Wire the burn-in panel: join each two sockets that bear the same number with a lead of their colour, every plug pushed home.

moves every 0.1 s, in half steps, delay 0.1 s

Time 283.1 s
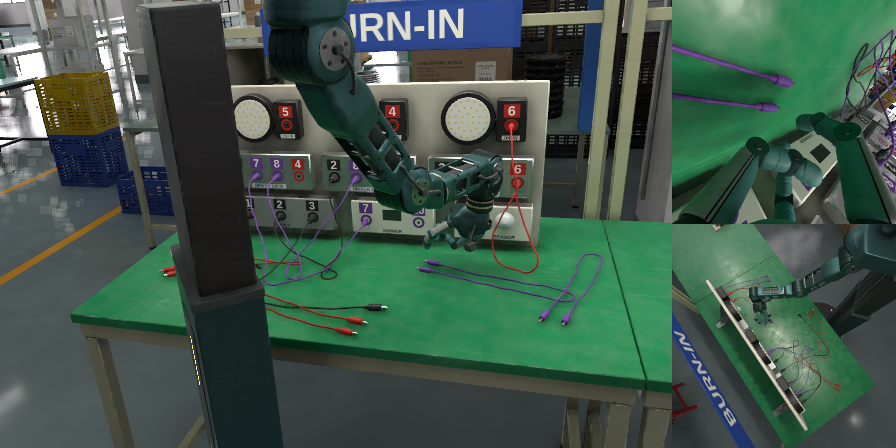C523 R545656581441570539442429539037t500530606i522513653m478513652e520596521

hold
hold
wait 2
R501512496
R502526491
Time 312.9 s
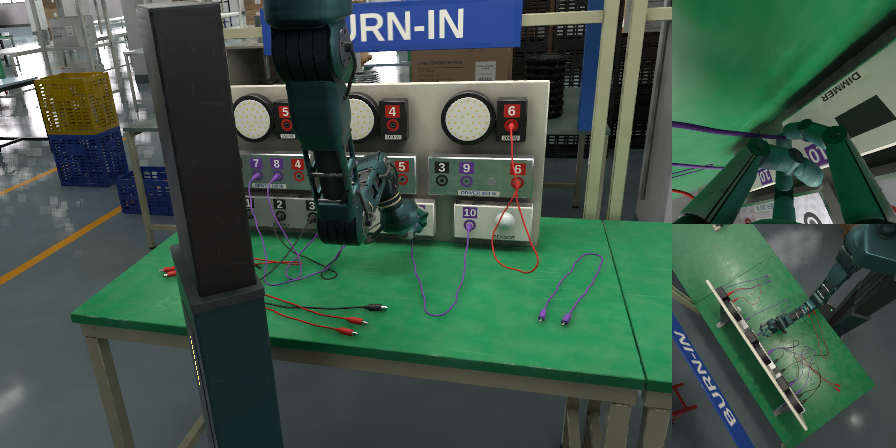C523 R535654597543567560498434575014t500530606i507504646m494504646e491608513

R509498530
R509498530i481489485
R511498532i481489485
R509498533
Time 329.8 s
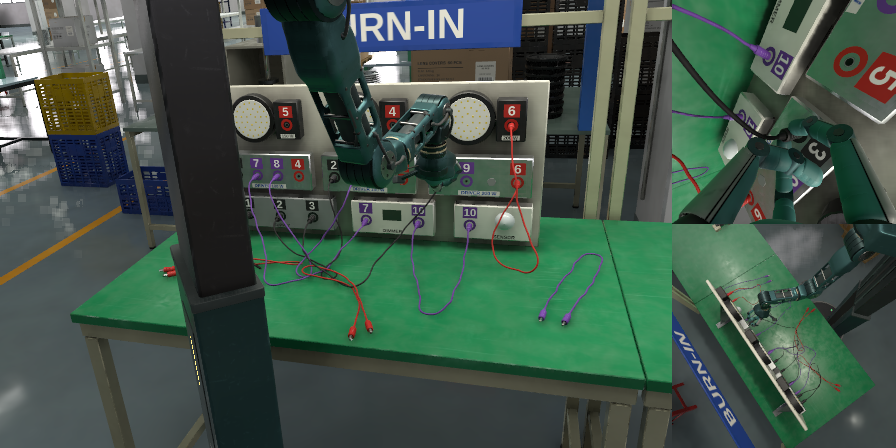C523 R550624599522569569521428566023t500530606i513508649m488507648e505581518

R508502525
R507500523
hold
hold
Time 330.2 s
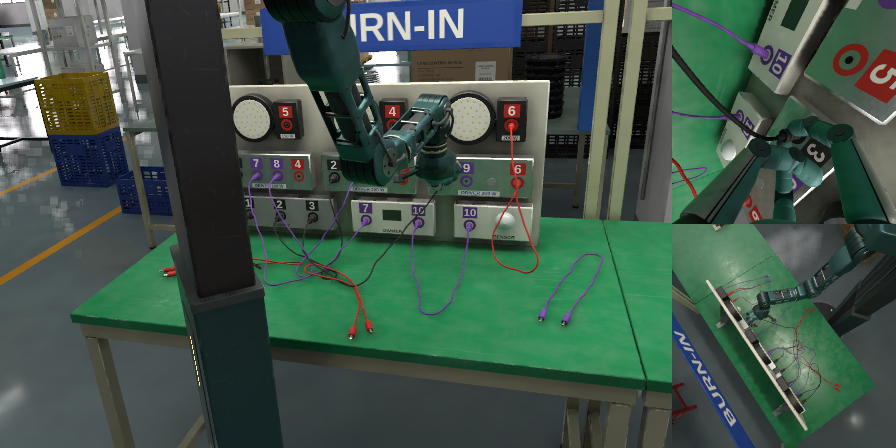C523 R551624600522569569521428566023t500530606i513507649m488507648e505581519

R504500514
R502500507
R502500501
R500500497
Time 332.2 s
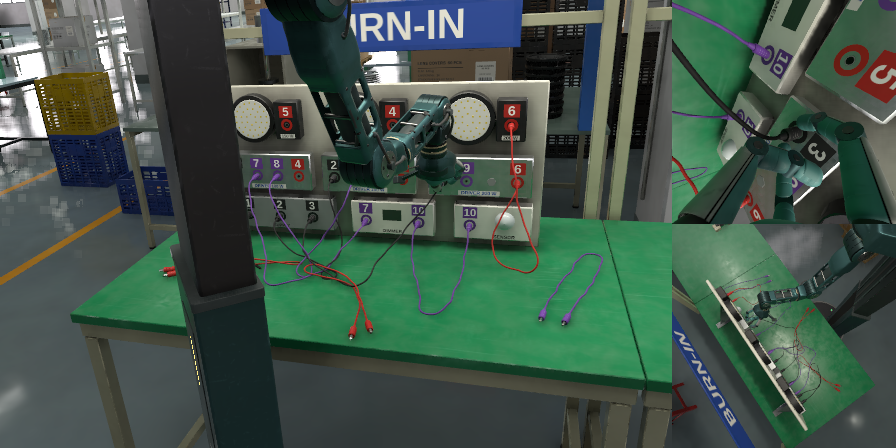C523 R551624599522569569521427565038t500530606i523513652m477513652e504582517

hold
R494480482504500498500
R488462460507500498500
R480458433510502498500
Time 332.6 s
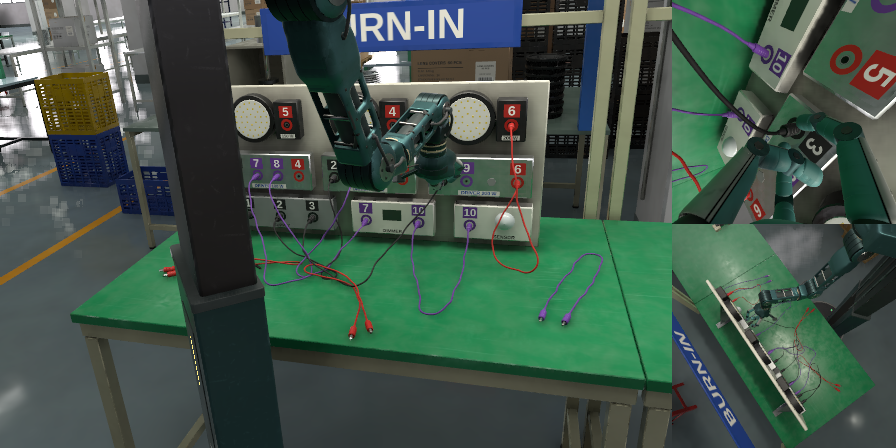C523 R550621597523567570520426564038t500530606i522513652m478513652e503582516

R478464413512504497500
R489476399511520499500
R506488397506536502500
R522496402503550505500
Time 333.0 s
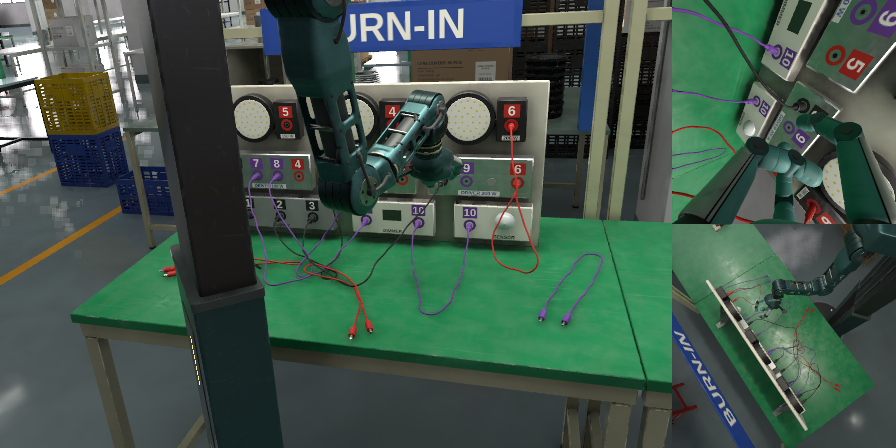C523 R547614578530562573526421556038t500530606i522513652m478513652e495588501

R531500407502558507500
R534500412504562508500
R538500415504562508500
R538500415504562508500
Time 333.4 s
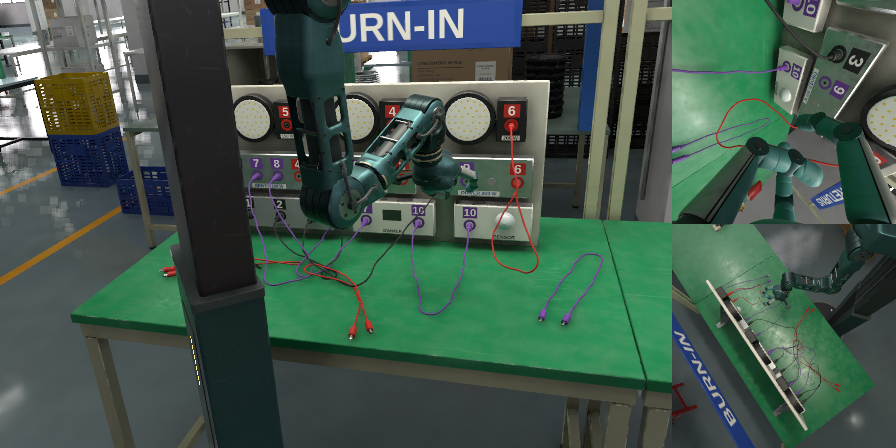C523 R556614555557563553553423535038t500530606i522513652m478513652e486589490

R538500415505562507500
R539498416506560505500
R541498417506560505500
R541498417506562505500
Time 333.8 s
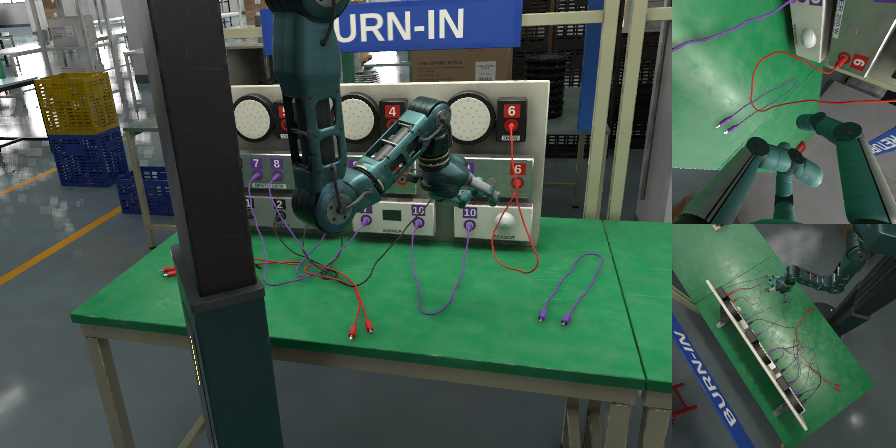C523 R564614536572564527565425504038t500530606i522513652m478513652e484589488

R543500417507562503500
R543500417509562502500
R543498417509562502500
R543498417507562501500
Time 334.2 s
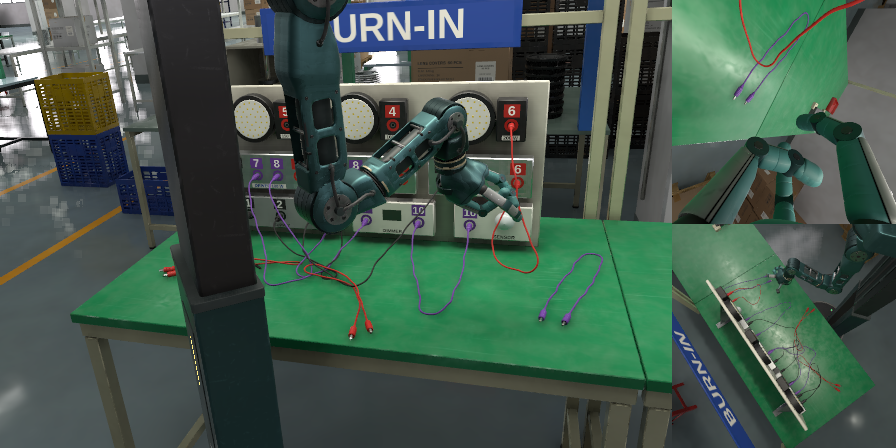C523 R572614520576565500563427474038t500530606i522513652m478513652e485589489

R546498417507562501500
R546500417508562499500
R547498419507562498500
R543496430504560498500
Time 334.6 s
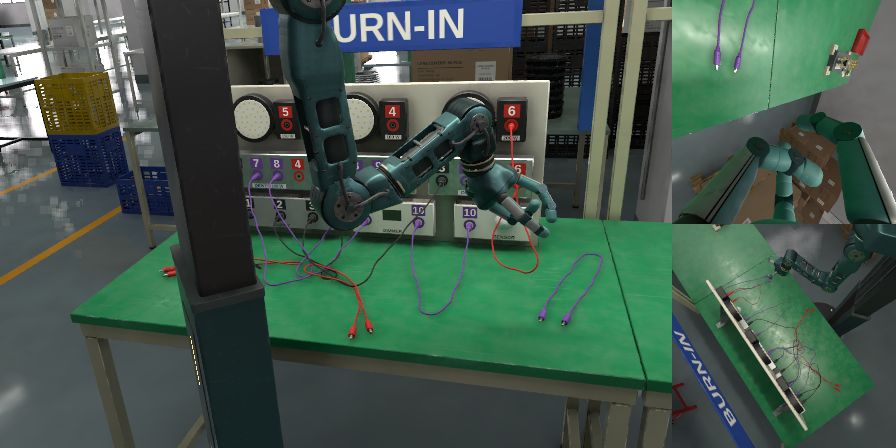C523 R583614499567566467541430442038t500530606i522513652m478513652e493589491

R541492446504562498500
R533488472502562501500
R525486497499562504500
R518482522498560509500
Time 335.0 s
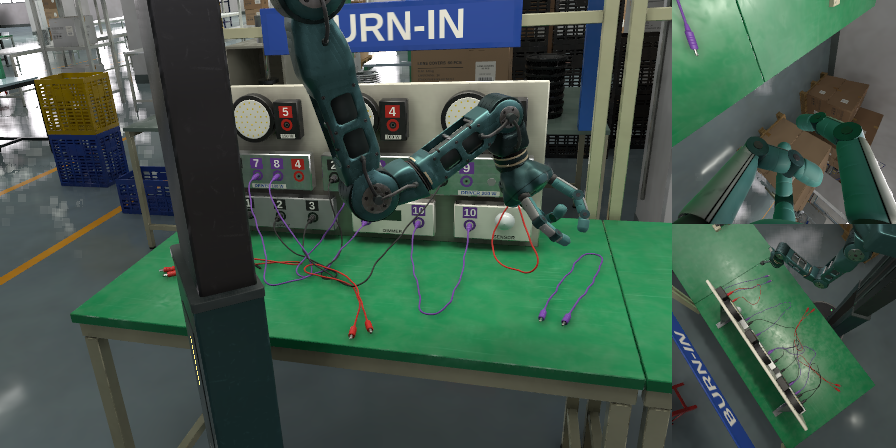C523 R589612491549567444515431430038t500530606i522513652m478513652e503587493

R513478541498560512500
R510474554499560514500
R507472562500560516500
R504472565502560517500
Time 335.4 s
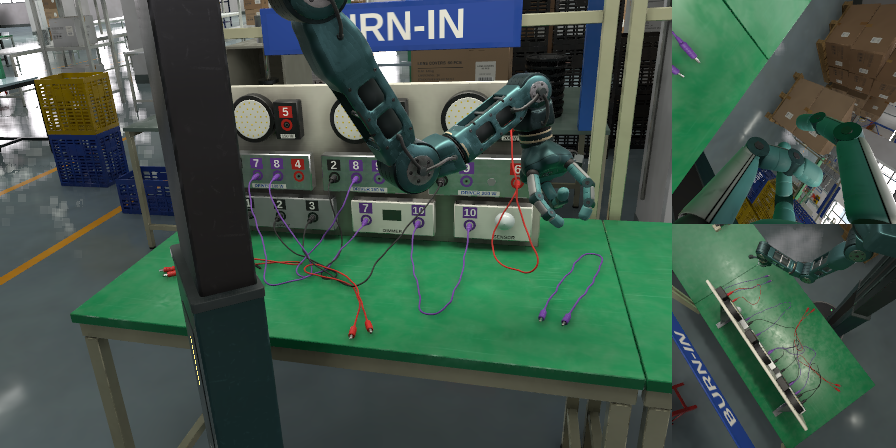C523 R591606501509569428487429430038t500530606i522513652m478513652e526576506

R504474562505560517500
R503476557506556515500
R503478551507550513500
R502480542507542511500
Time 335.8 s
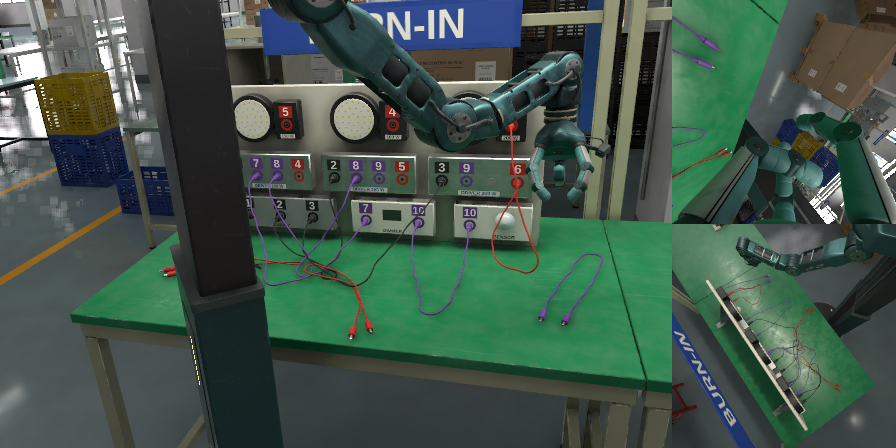C523 R591602512476570432470429437038t500530606i522513652m478513652e539565513

R501484531507532508500
R500492516505518504500
R499498504
hold
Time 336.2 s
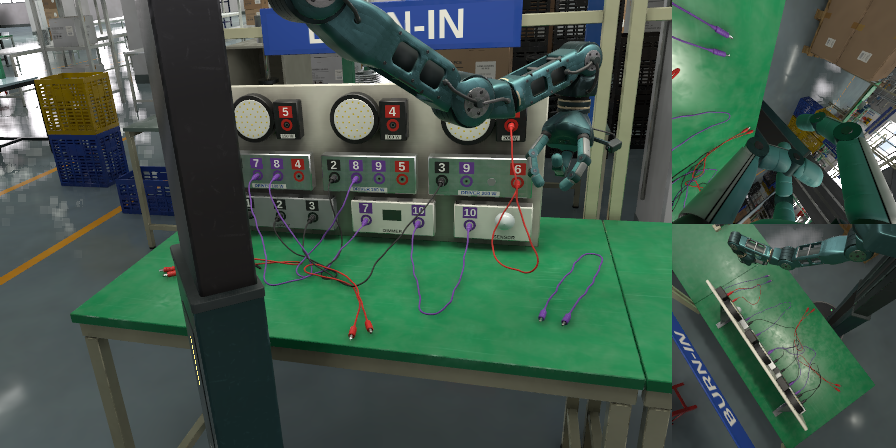C523 R591599518460571441461429441038t500530606i522513652m478513652e547555516

hold
R500502500
R500506500
R500516500e500516500
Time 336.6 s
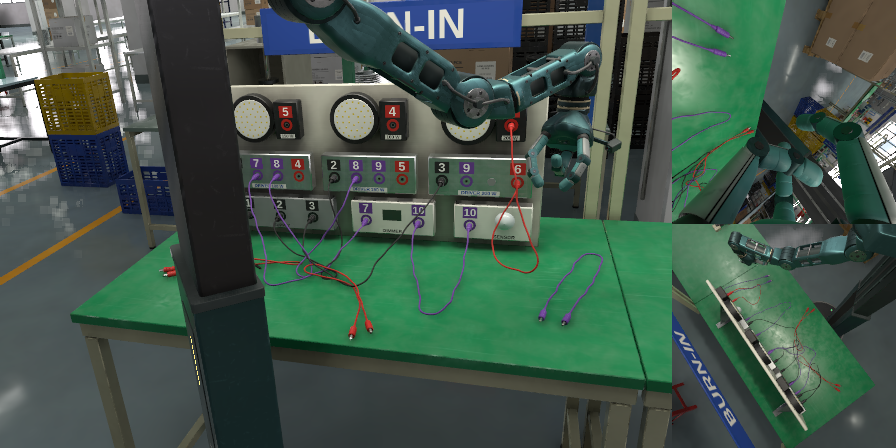C523 R591599518461571441461429441038t500530606i522513652m478513652e547555516

R500528500e502530501
R500538500e502540501
R502544501e500542500
R500554500e500544500
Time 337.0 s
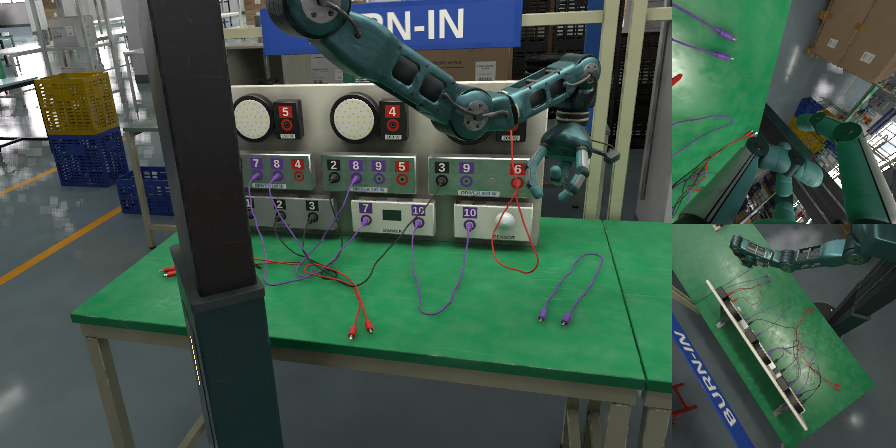C523 R591606518461571441461429441038t500530606i522513652m478513652e547561516

R500550500e500542500
R500544500e500542500
R500540500e500542500
R500538500e500542500
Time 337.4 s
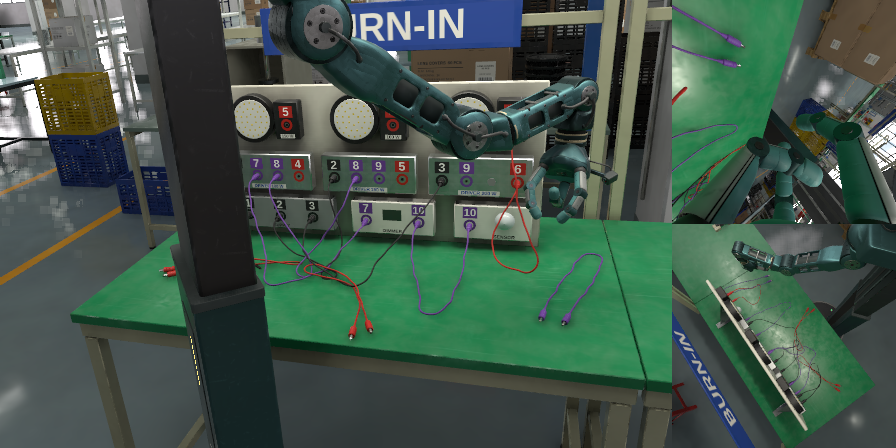C523 R591616518461571441461429441038t500530606i522513652m478513652e546570516

R500540500e500542500
R500542500e500542500
R500542500e500542500
R500540500e500542500
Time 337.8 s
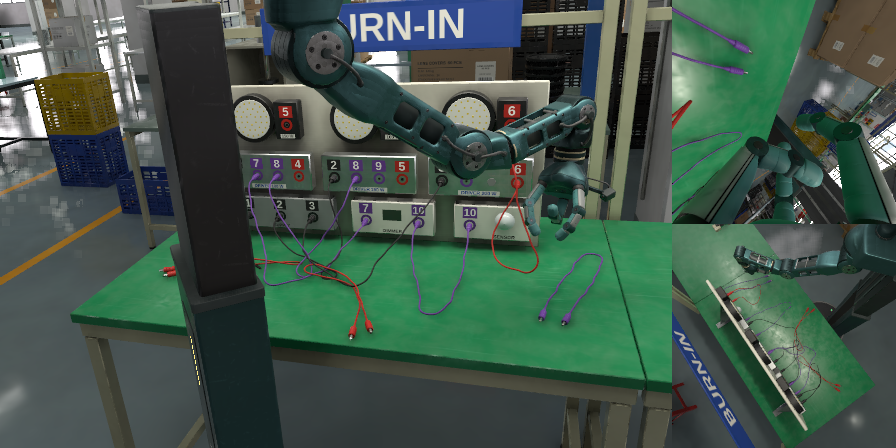C523 R591626518461571441461429441038t500530606i522513652m478513652e546581516

R500540500e500542500
R500542500e500542500
R500544500e500542500
R500540500e500542500
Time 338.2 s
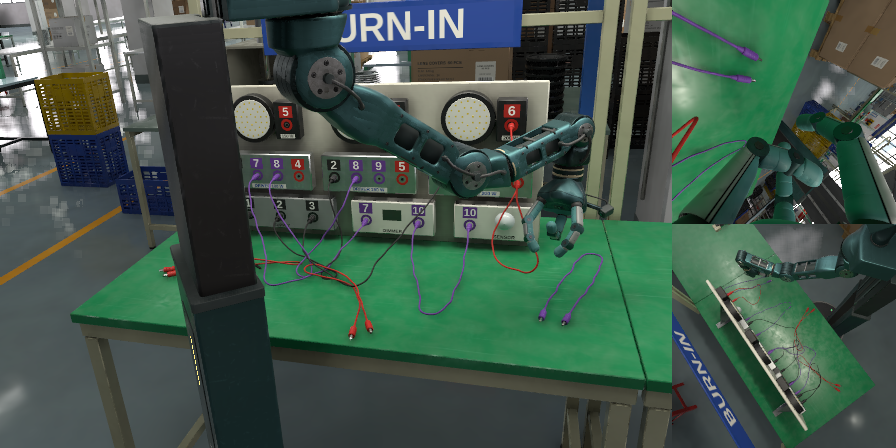C523 R591635518461571441461429441038t500530606i522513652m478513652e546590516

R500540500e500542500
R500540500e500542500
R498542499e500542500
R500536500e500540500
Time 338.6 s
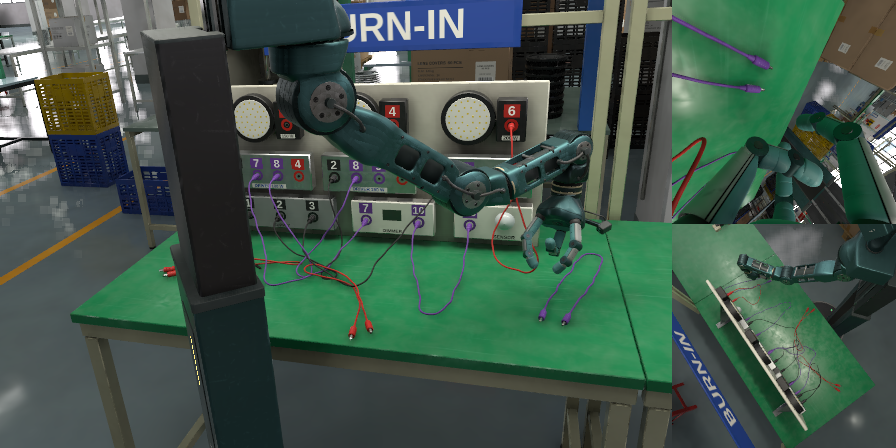C523 R591644518461571441461429441038t500530606i522513652m478513652e546599516

R500526500e502538501
R500514500e502524501
hold
hold
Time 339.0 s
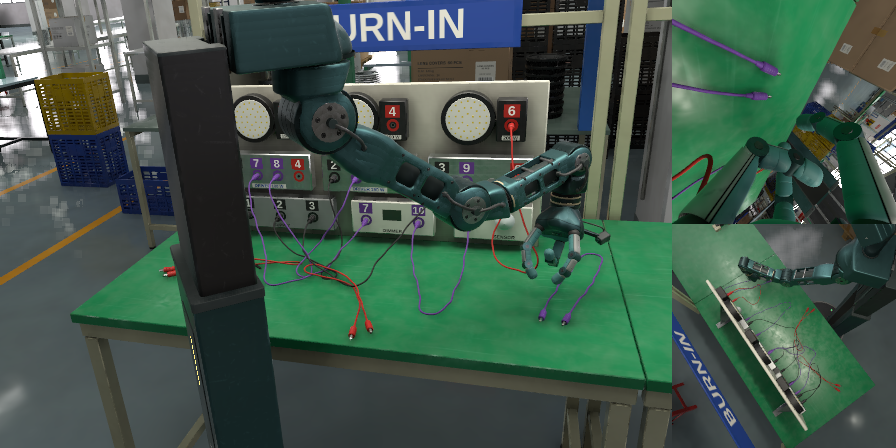C523 R591648518461571441461429441038t500530606i522513652m478513652e547604516

hold
hold
R500518500
R500534500
